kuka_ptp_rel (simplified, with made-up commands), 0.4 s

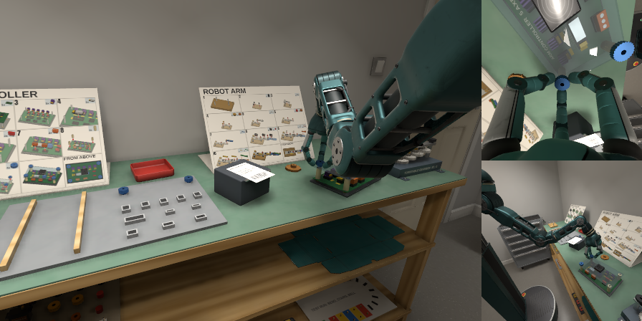R joints 28 38 80 -15 -80 -160, 556 -280 74, 0 0 -100, -64 77 0, 26, tips 0 -21 152, 19 11 152, -18 10 152. Torso joints 676. Base. Camera -7 290 365, 83 -43 -36, -45 -89 3

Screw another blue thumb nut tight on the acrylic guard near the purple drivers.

PTP_REL {A1 0.38, A2 -0.15, A3 0.32, A4 1.85, A5 0.29, A6 -2.78}
GRIP(25.3)
